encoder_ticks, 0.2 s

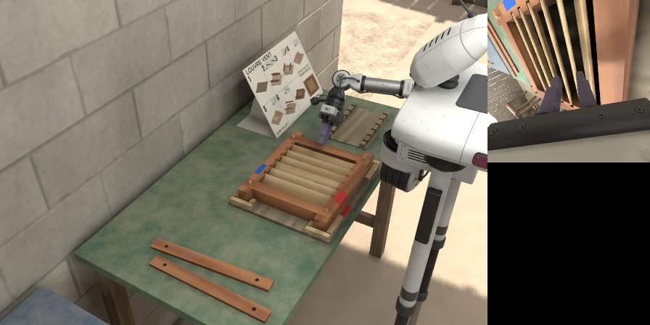R joints 101 99 -86 114 -41 82 10, 565 -161 116, -1 64 -77, 1 -77 -64, 24. Torso joints 562. Base. Camera -38 1237 1171, 45 -66 -60, -84 -53 -4
3193,3173,1072,3346,1581,2979,2165,24,562,0,0,2048

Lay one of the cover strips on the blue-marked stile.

3149,3214,1082,3433,1559,2895,2261,26,562,0,0,2048
